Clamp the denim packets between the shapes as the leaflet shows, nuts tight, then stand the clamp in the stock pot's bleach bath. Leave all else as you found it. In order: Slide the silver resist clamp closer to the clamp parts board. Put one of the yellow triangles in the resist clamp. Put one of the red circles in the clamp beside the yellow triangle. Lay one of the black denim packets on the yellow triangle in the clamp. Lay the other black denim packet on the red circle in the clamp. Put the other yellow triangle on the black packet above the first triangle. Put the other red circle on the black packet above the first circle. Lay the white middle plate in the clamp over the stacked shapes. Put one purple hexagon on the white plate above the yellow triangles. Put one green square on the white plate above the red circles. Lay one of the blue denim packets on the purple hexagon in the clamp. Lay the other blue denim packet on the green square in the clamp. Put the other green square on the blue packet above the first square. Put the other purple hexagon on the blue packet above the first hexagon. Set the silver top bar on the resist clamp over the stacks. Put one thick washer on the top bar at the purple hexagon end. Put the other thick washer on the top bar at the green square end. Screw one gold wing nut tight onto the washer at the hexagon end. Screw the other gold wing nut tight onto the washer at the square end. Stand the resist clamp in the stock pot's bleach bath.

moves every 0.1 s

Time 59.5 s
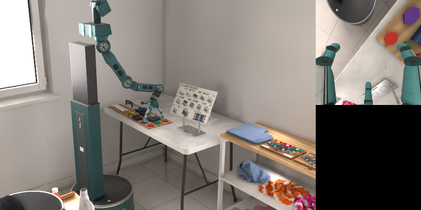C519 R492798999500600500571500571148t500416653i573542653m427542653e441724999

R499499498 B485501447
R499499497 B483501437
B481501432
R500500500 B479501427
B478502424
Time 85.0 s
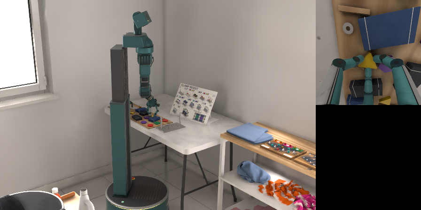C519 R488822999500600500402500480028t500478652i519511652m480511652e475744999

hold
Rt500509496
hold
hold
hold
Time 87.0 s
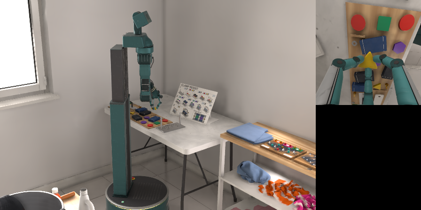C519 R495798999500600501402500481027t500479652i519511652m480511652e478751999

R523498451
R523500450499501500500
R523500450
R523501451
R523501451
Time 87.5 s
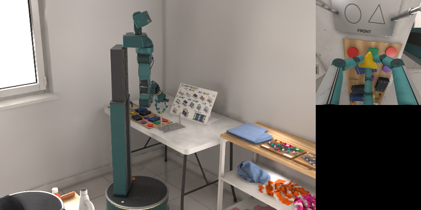C519 R508798999499600500402499481027t500479652i519511652m480511652e478754999

R523501451500501499500
R522502452
R519507458
R516514466
R511524477
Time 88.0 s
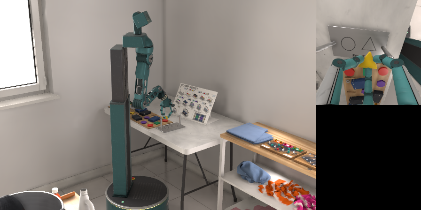C519 R519802999500600501402500482027t500479652i519511652m480511652e468752986

R507530486
R504528493
R502521497
R500512499
hold
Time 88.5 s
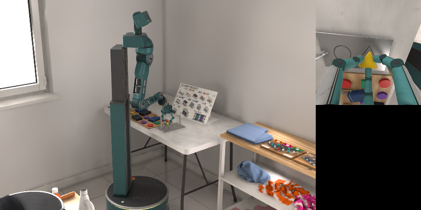C519 R520813999500600500402500482027t500479652i519511652m480511652e465751985

hold
hold
R500508500500499500500
R500516500499498500500
R500518500500498500500
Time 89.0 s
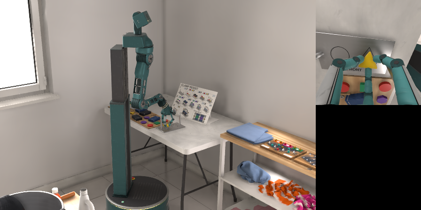C519 R520818999500600499402500480027t500479652i519511652m480511652e465751985

R500515501
R500509500
hold
hold
Rt500507497i492495496m508495496
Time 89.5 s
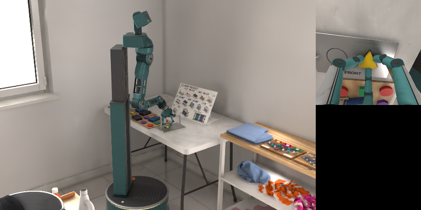C519 R520821999500600500402500480027t500479652i519511652m480511652e465751985

Rt500502499i497498499m503498499
Rt500499500i501500500m499500500
Rt500499500i501501500m499501500
Rt500498500i502501500m498501500
Rt500498500i502501500m498501500
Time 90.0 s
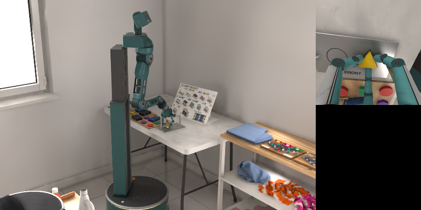C519 R520821999500600500402500480032t500476652i521512652m478513652e465751985

Rt500496500i503502500m497502500
Rt500496500
hold
Rt500498500i502501500
hold
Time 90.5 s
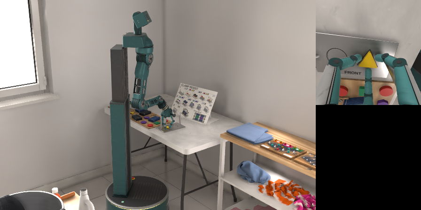C519 R520821999500600500402500480040t500472652i524514652m476514652e465751985

R500495500
R500490500
R500488500
R500490500
R500494500
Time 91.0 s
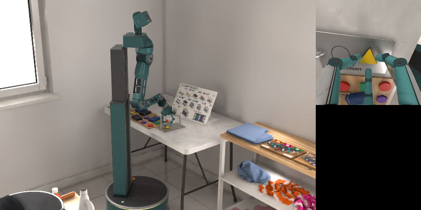C519 R520816999500600500402500480041t500471652i525514652m476514652e465751985

hold
hold
hold
R500492500t500494500i505503500m495503500
R500482500t500490500i509505500m491505500
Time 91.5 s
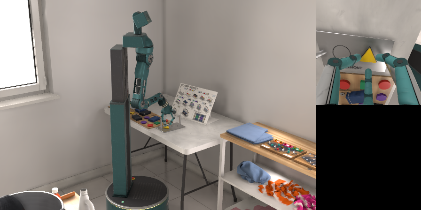C519 R520813999500600500402500480046t500469653i527516652m474515652e465751985

R500470500
R499461500i505503500
R496459501
R493461503
R486469506
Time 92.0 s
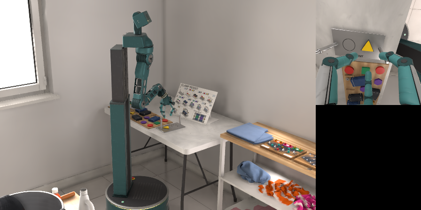C519 R518793999501600501402501480061t500462653i534519652m467519652e466751985

R478478509499502500500
R469488513500503500500
R462496517500504501500
R460506517500504501500
R462516515500504501500
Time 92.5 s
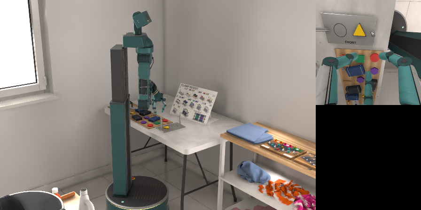C519 R499791999501600500401501486061t500461653i534519652m467519652e476752984

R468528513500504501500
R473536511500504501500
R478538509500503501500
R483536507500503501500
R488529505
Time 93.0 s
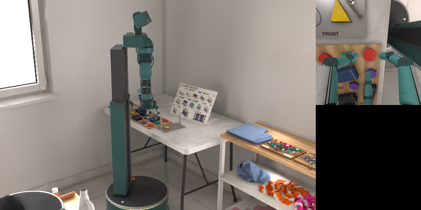C519 R487809999500600500400500493061t500461653i534519652m467519652e481753989

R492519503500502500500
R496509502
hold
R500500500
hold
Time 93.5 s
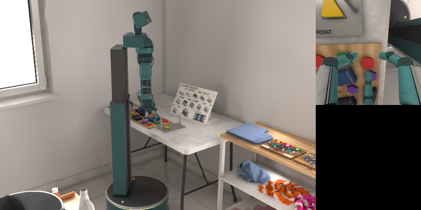C519 R485813999500600500400500494061t500461653i534519652m467519652e481753991

R500500500500499500500
R499500500500497500500
R499500501500494500500
R499501503500490500500
R498502504500487500500
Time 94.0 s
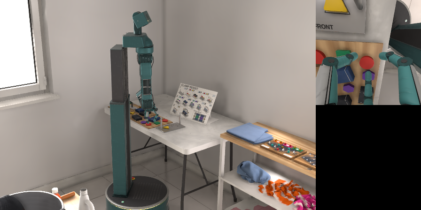C519 R485813999500600500402500483061t500461653i534519652m467519652e481753990

R498502505500484500500
R498501505500483501500
R497501505500483501500
R497502505501483500500
R498502505501482500500
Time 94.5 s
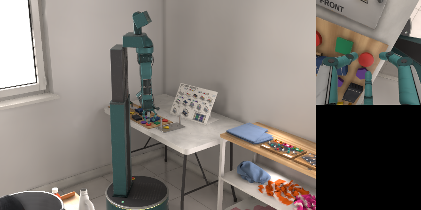C519 R483814999500600500412500452061t500461653i534519652m467519652e482752987

R498502505500482500500
R498503504500483500500
R498503503500484500500
R499503502500486500500
R499503502501488500500
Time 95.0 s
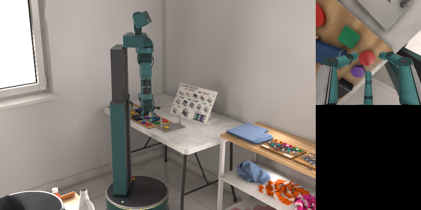C519 R482816999500600500430500429061t500461653i534519652m467519652e481752985

R498505503501492501500
R498509503500496501500
R499513502
R500514502
R500509501
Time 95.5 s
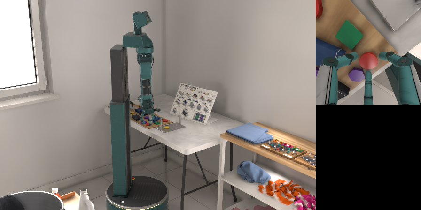C519 R482822999499600500434499425061t500461653i534519652m467519652e481752985

hold
hold
Rt500503500i498499500m502499500
Rt500505500i496498500m504498500
Rt500505500
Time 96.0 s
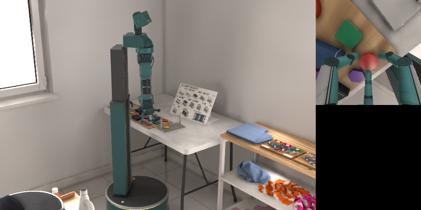C519 R482822999499600500434500425055t500465652i532518652m469518652e481752985

Rt500505500i496498500m504498500
Rt500505500i496498500m504498500
Rt500505500i496498500m504498500
Rt500505500i496498500m504498500
R500501500t500503499i497498499m503498499
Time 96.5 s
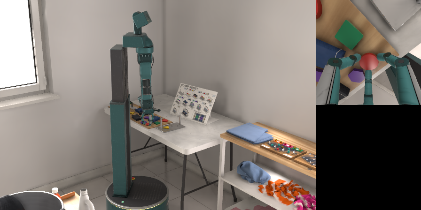C519 R482822999499600500434500425047t500470653i528516653m472516653e481752985

Rt500506497i492495497m508495497
Rt500510496i487493495m513493495
hold
hold
R505493499500502500500
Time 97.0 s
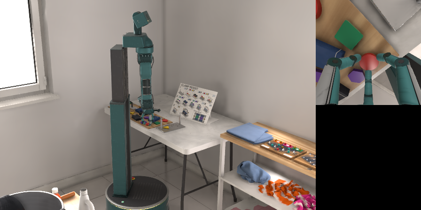C519 R482822999499600500434500425045t500471652i528516652m473516652e481752985

R511485498500506500500t500509497
R518475497500510500500
R523468497500513499500
R530466496500516499500
R535467495500517500500
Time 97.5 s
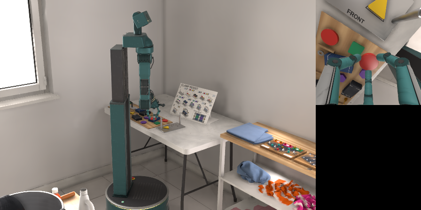C519 R494807999500600500419500442045t500471652i528516652m473516652e478752984

R540472494500518500500
R544479493499518499500
R547487492499518499500
R549492493500517499500
R550497493500517499500
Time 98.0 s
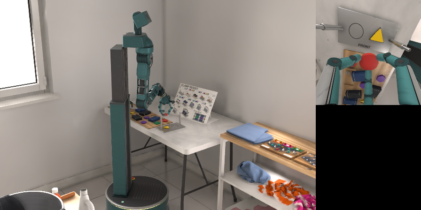C519 R519798999499600501404500471045t500471652i528516652m473516652e473753993

R548500493499516499500
R539503494499513499500
R529507495499511499500
R520512497500507499500
R513516498500503499500
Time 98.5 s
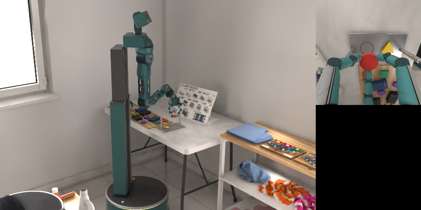C519 R536802999500600500400500491045t500471652i528516652m473516652e477754999

R507518499500501500500
R503517500
R501510500
hold
hold
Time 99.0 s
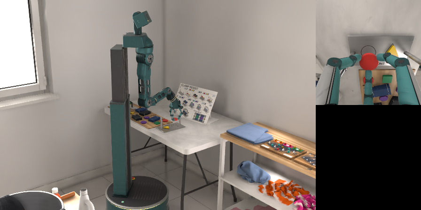C519 R537807999500600500400500492045t500471652i528516652m473516652e477754999

hold
hold
R500508501
R500517501
R500524500500500499500
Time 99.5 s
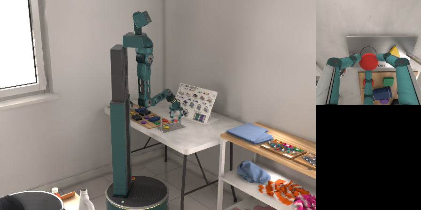C519 R537812999500600500400500492045t500471652i528516652m473516652e477754999

R500527500
R500524500
R500517500
R500508500
hold
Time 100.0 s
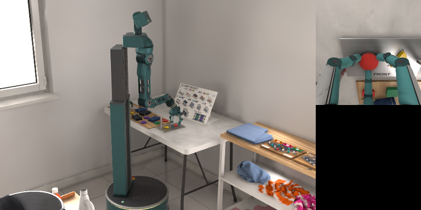C519 R537821999501600500400501492045t500471652i528516652m473516652e477754999

hold
R500500500t500507498i491495497m509495497
Rt500502499i497498499m503498499
Rt500499500i501500500m499500500
Rt500499500i501501500m499501500
